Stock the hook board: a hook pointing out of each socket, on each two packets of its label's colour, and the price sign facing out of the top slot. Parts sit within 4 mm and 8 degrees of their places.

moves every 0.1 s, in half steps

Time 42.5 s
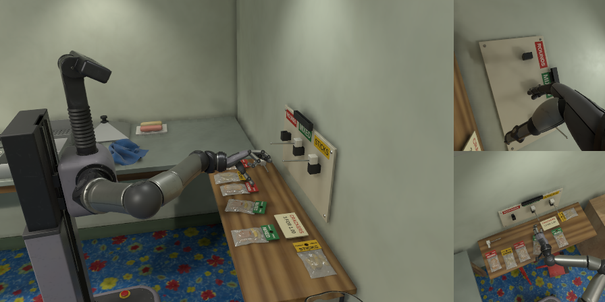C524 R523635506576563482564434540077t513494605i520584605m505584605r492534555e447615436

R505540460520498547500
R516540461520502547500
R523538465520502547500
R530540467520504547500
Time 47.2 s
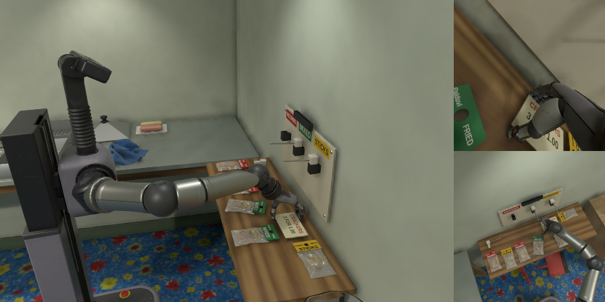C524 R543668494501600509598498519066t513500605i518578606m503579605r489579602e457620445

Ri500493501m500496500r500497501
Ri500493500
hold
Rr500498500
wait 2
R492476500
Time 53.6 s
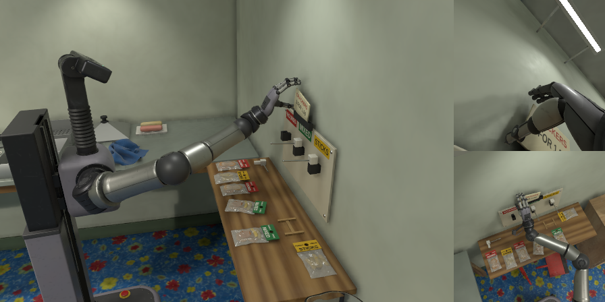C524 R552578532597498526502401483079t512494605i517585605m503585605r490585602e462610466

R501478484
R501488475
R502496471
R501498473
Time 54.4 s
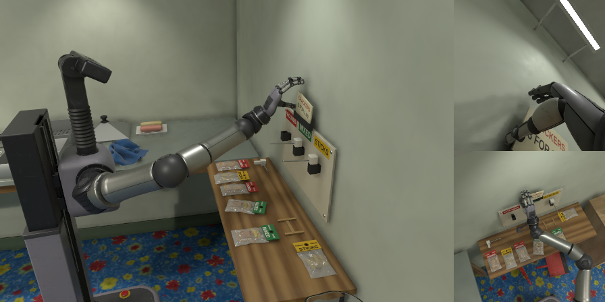C524 R553576525597498526502401483079t512494605i517585605m503585605r490585602e460609462

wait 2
Rt499500500
hold
Rt498500500
hold
R494498500
R482498505t497500500
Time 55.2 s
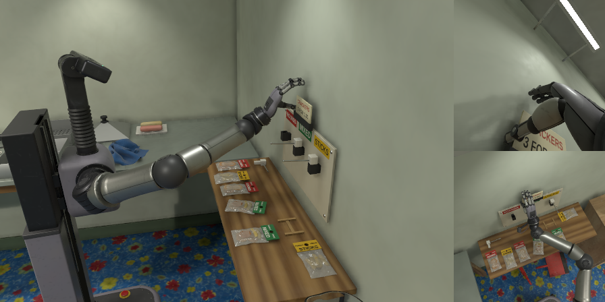C524 R553577525597498526502402483079t514493605i517585605m503585605r490585602e460610461

R464496510
R445494509
R430492505t499500500
R430492498t501500500
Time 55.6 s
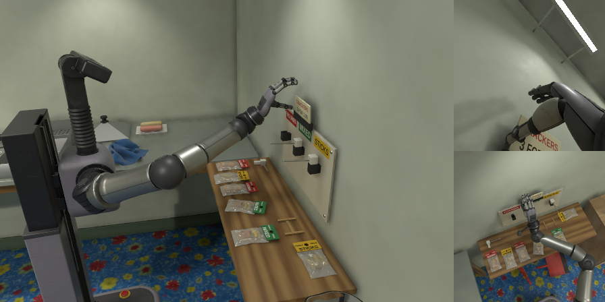C524 R547576525597498526502402483079t511493604i517585605m503585605r490585602e459608458

R438492497
R459494498
R477496500
hold
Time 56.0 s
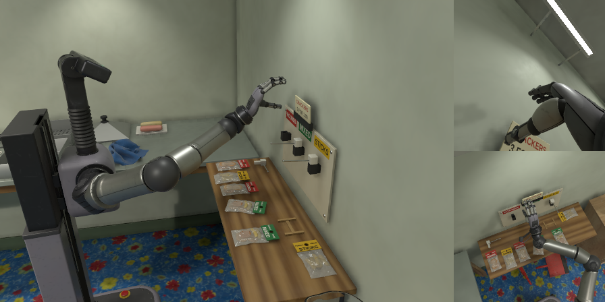C524 R539575525597498526502401483079t512494604i517585605m503585605r490585602e456607454

hold
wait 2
Rr500499500
Rt500498500i501502500m501501500r500485499
Rt500497499i502503499m502503500r501459487
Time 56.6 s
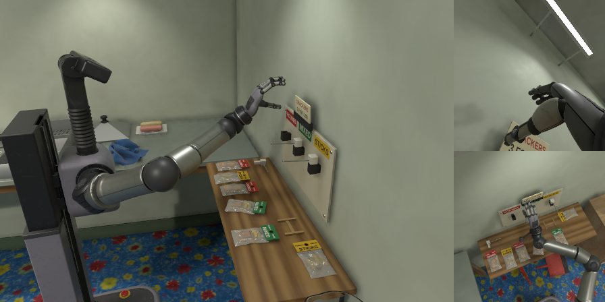C524 R539576525597498526502401483081t512492604i518587605m504586606r490575602e456607453

Rt500497499i502503499m502504500r502453466
Rr501468456
Rr501489468
hold
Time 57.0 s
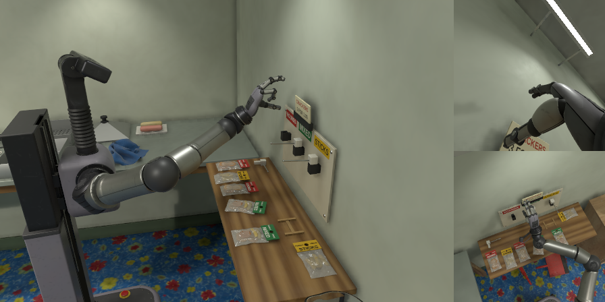C524 R539576525597498526502401483081t512490603i520589604m505589606r491534558e456607453

hold
hold
B500500508
B500500524
B500500542
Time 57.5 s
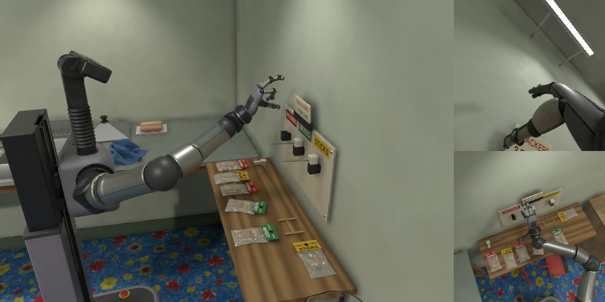C524 R539575527596498527502401483081t512490603i520589604m505589606r491534556e458607456

B500500556
B500500563
B501500562
B501500552
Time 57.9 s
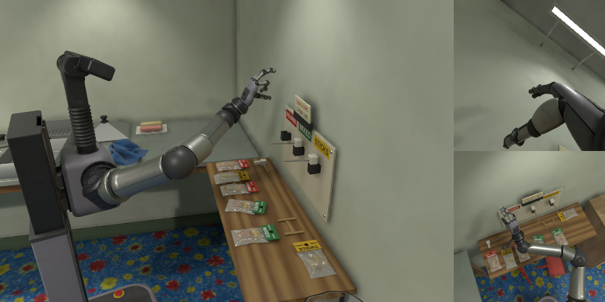C524 R534576557590498544505401484081t512490603i520589604m505589606r491534556e466607471

B500500536
B500500516
hold
hold
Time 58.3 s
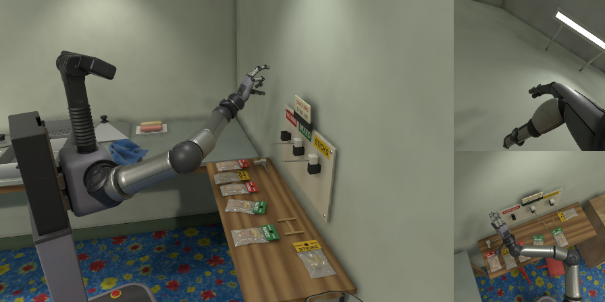C524 R531576568587498550506401484081t512490603i520589604m505589606r491534556e469607478

hold
hold
hold
hold
R494516505498498508500t500512501i500488501m500492500
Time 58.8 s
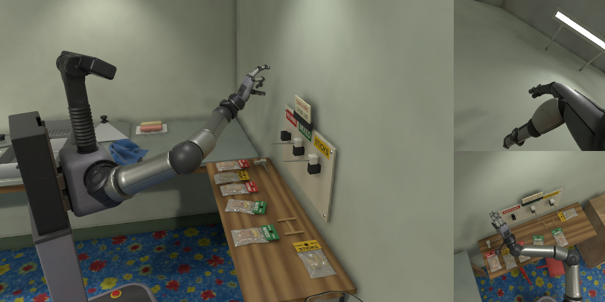C524 R531576567587498550507401484081t512491603i520588604m505589606r491534556e469607477

R493534508494496515500t500516501i500485501m500488500
R492558514490494526500t500514501i500487501m500489500
R491574518486492535500t500511500i500488500m500489500
R489584522484490541500t500512500i500489500m500488500
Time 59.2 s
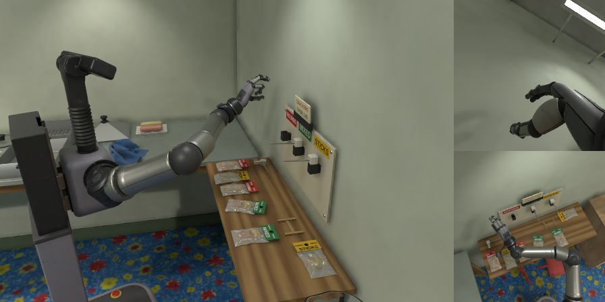C524 R530585569584512552521403490051t512508605i520569606m505574606r491534556e469608476

R491588522483488545500t500513500i500489500m500488500
R494588521483490545500i500495500m500488500
R496586522483488545500t500503500i500495500m500494500
R497586524483490545500t500502500m500495500e501502502
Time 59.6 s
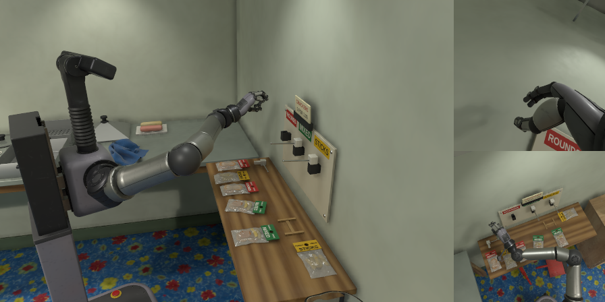C524 R529600572575537555544410500030t512518605i520561606m505562606r491534556e468607475

R499586525482488547500t501504499i500496499m500498499r500500499e503504505
R503588526482490547500t500501500i500499500m500498500
R505588524484490547500
R506590523485490546500t500499500
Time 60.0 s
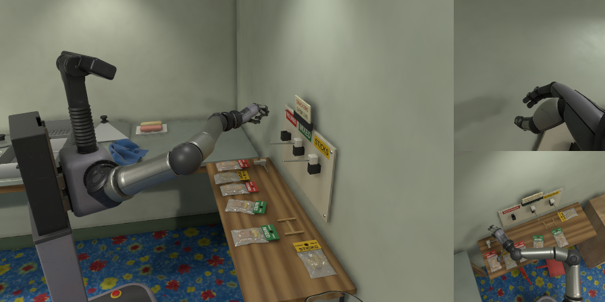C524 R530615576560559554564424511027t512520605i520559606m505559606r491534555e469608476

R508592523485488546500
R510596524485488546500
R512600522484490547500
R514606523484490547500e510512536
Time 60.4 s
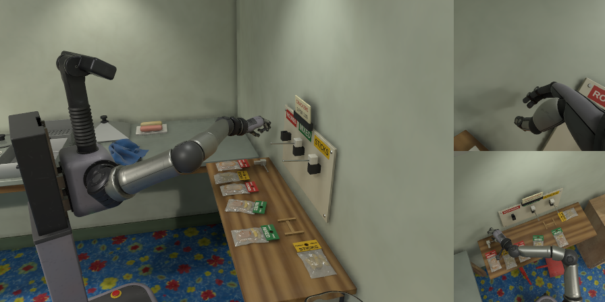C524 R531628579542574552578441520027t513520604i520559606m505559606r491534555e470608480

R514610523484492547500e513518541
R517614521485492546500e514526544
R517614521486492542500
R514600517489492536500
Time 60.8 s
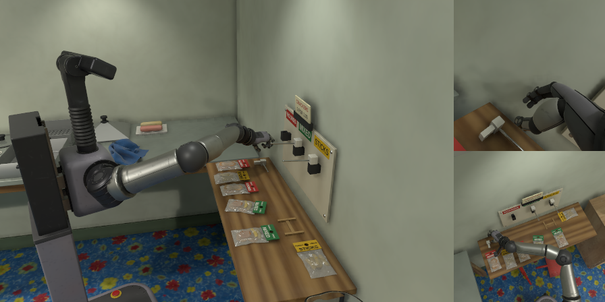C524 R533649583517587546590467529027t513520604i520559606m505559606r491534555e472611487

R510580515492494529500
R506550508
R501526504
hold
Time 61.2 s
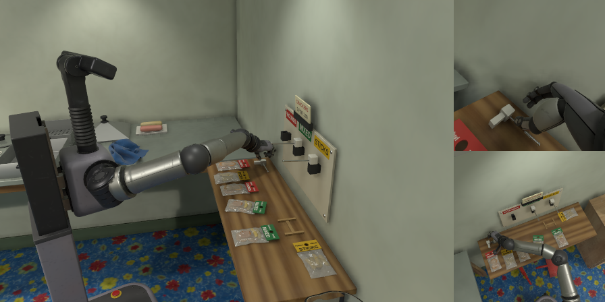C524 R534657584508590544592477531027t513520604i520559606m505559606r491534555e473615491

hold
hold
R499514510
R499528516
R500538521
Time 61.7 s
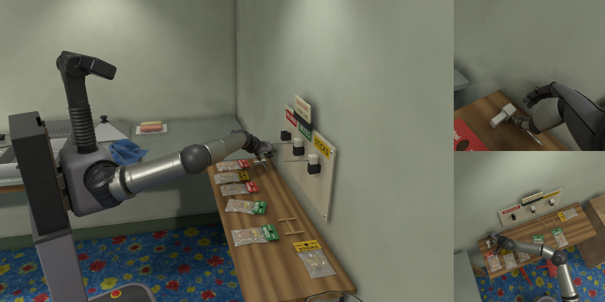C524 R534659585508590544592477531027t513520604i520559606m505559606r491534555e473616492

R501536519
R501532517500500500500
R500528515
R499518510
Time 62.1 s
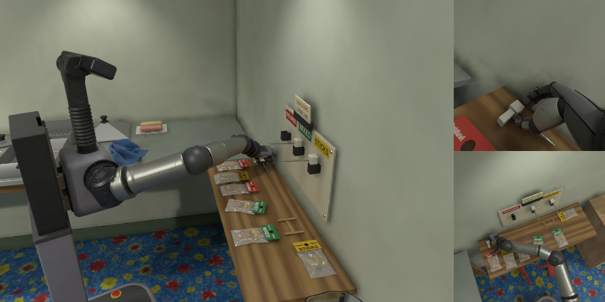C524 R535664587507590543592477531027t513520604i520559606m505559606r491534555e474618496

hold
hold
R498500501t500504500i500495500m500495500
Rt500505500i500494500m500494500
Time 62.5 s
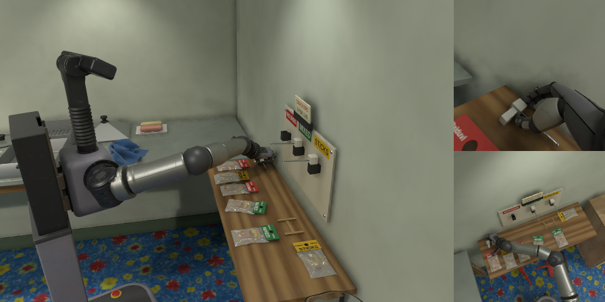C524 R535666588507590544592477531025t513520604i520558606m505558606r491534555e474619497

Ri500494500m500494500
Rt500499500i500499500m500494500
Rm500494500
Rm500494500
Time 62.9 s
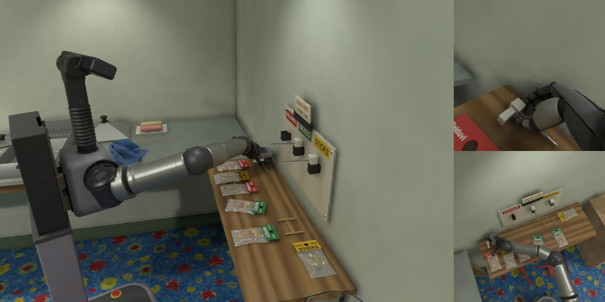C524 R535667588507590544592477531018t512522604i520555606m505550606r491534555e474619497

Rm500494499
Rm500494499
Rt500504499i500496499m500499499
Rt501509498i500494498m500498498r500500499
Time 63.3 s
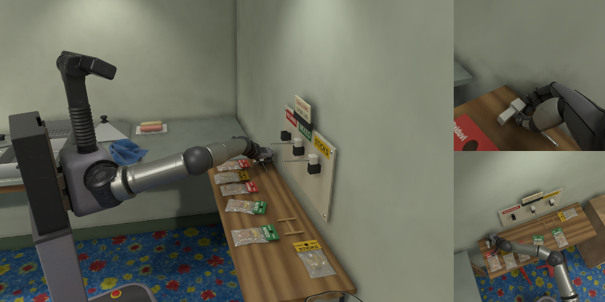C524 R535667588507590544592477531014t513522604i520554606m505544605r491534555e474619497

Rt501512497i499493498m500497498r500500497
Rt501509498
Rt501506499m500499500r500500498
Rt502506499i499494499m500499500r500500498
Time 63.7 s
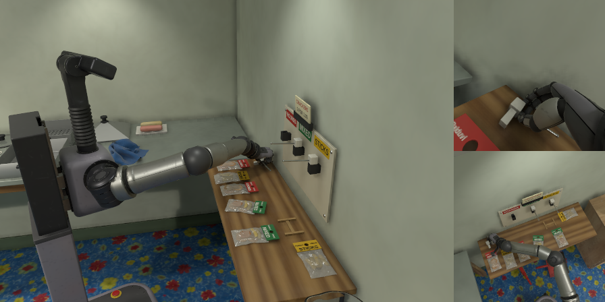C524 R535667588507590544592477531008t512527603i520553605m505541603r491534552e474619497

Rt502507499i499493499r500500498
Ri499492498m500498499r500500498
Rt502509497i499491497m500497499r500501498
Rr500501498
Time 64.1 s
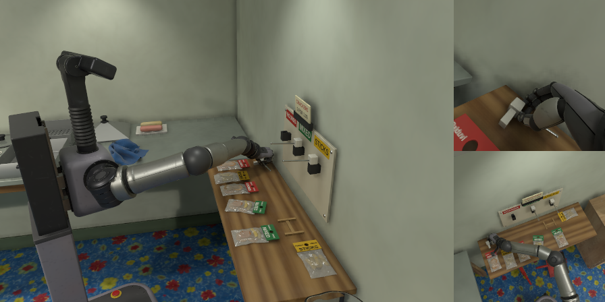C524 R535666588507590544592477531007t512527604i520552606m505541603r491534550e474619497

Rt502510497r500501498
R498494501r500501498
R492472500
R485450500498502499500
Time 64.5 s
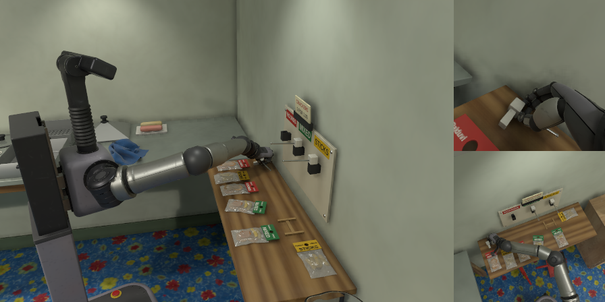C524 R535666588507590543592477531007t512527604i520551605m505540603r491536547e474619497

R479432502490512499500
R471430506480522498500
R466434509470530495500
R464438508467536492500
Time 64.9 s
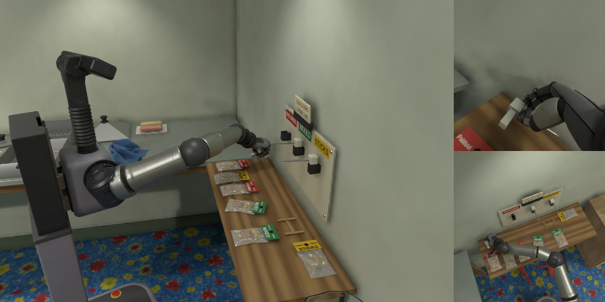C524 R531656588511593535595479525007t512527604i520551605m505540603r491536547e471612499

R463440504467538486500
R463440500468538482500
R462440493468538480500
R461440491469538477500
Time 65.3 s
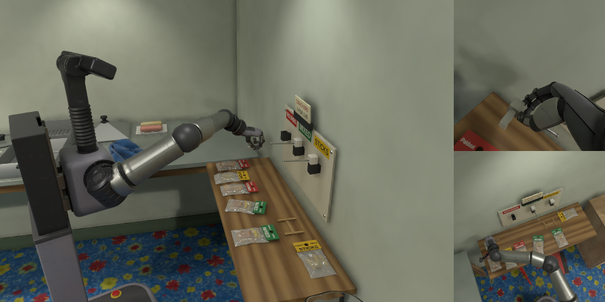C524 R527648588522596518596476511007t512527604i520551605m505540603r491536547e465604508

R463442485470536475500
R461442483471534471500
R465444477472534469500
R466444473472532467500
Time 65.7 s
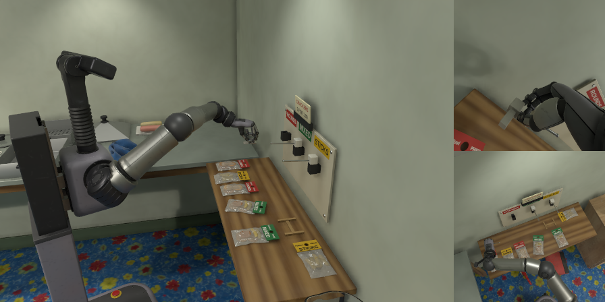C524 R521638585539592494592461496007t512527604i520551605m505540603r491536547e458598516

R471444471473530465500
R474446467473528465500
R477448464473528463500t503510497
R480448461474528461500
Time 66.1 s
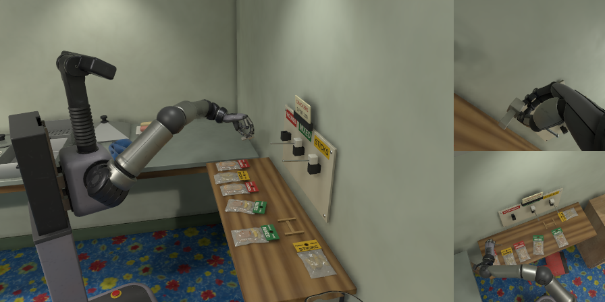C524 R518630579553581474582444489007t512527604i520551605m505540603r491536547e452594521

R485450460474526461500
R492450456474526461500
R499452454474524459500
R504454451474524459500
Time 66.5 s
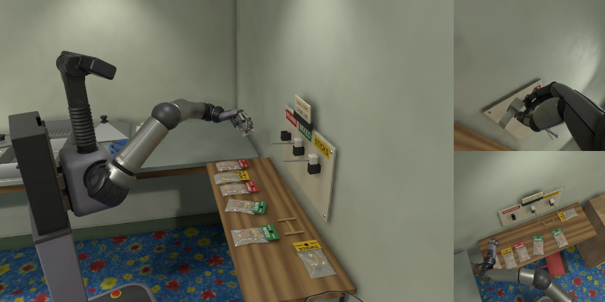C524 R517622572563564456566426488007t512527604i520551605m505540603r491536547e448592524

R509454448474524459500
R515454448474524459500e498504508
R522456446474524459500
R531458444474522461500
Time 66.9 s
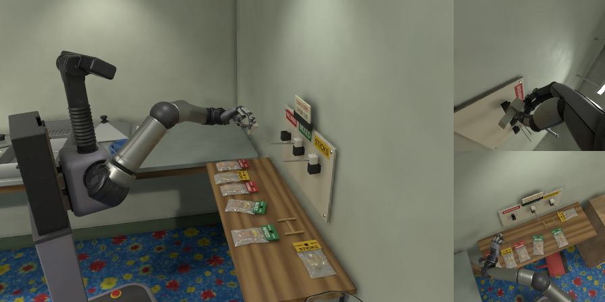C524 R519614563568542440547412492007t512527604i520551605m505540603r491536547e447593526

R538460440474522461500
R545460438474522461500
R554460436474524461500
R563462435474524461500
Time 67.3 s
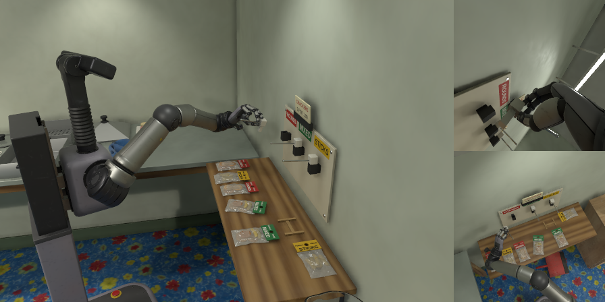C524 R526607553566519428527404500007t512527604i520551605m505540603r491536547e449595526

R570464437473524463500
R573468442475522466500
R567478455481518474500t504510497r500501500
R558490471487512482500
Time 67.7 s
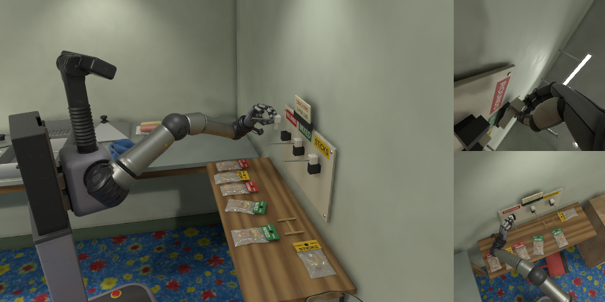C524 R537602544558497419509401511007t513527604i520551605m505540603r491536547e456604527

R538496484
hold
hold
hold
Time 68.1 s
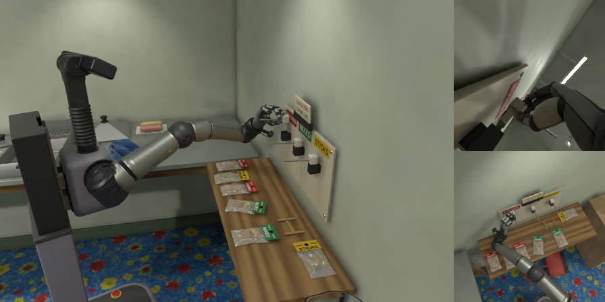C524 R542601542556492417506401513007t513527604i520552605m505540603r491537547e459610528

hold
hold
R498504499495500503500
R496510499490500505500
R496518499
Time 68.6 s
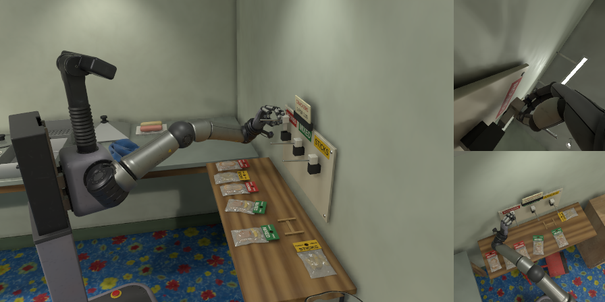C524 R543602542556491418507401515007t513527604i520552605m505540603r491537547e459610527

R496524499
R498528499
R498530499
R498530499
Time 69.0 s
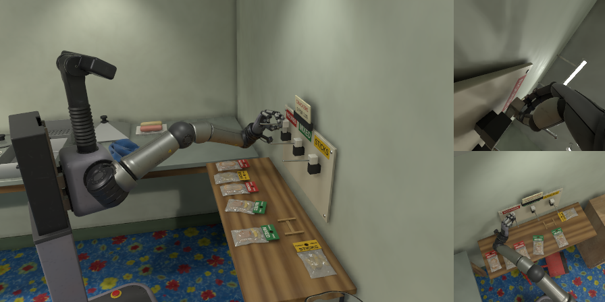C524 R543606541556490418508402518007t513527604i520552605m505540603r491537547e459610527

R498528501t502510497i499491497
R498520501
hold
hold
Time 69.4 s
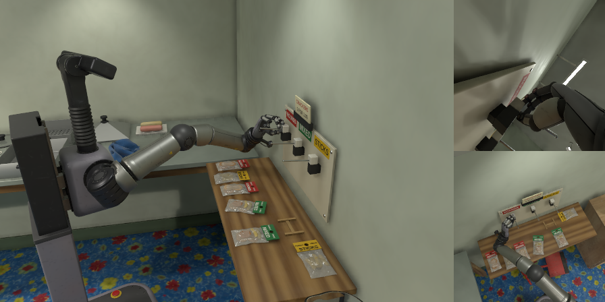C524 R543610542556490418508402518006t513527604i521551605m505540603r491537547e460612528

hold
Rt501505499i499496499m500499500
Rt499500500i500499500m500500501
Rt500498500i500501500m500502500
